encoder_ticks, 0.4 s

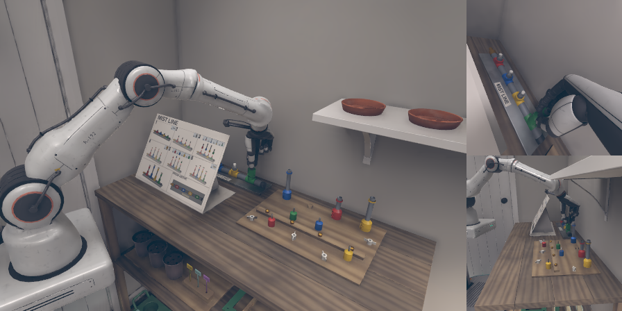R joints 0 45 69 24 53 -82, 803 120 111, -1 1 -100, 69 73 0, 8, tips 21 49 176, 33 78 178, 9 78 178, -14 57 94, -30 55 84. Torso joints 488. Base. Camera 109 -727 639, 52 74 -41, 82 -57 2
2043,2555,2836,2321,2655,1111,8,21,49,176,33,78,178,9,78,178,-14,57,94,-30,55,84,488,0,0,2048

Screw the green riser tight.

2022,2506,2918,2311,2514,1309,0,22,60,174,33,72,176,9,74,176,-14,57,87,-29,57,78,488,0,0,2048
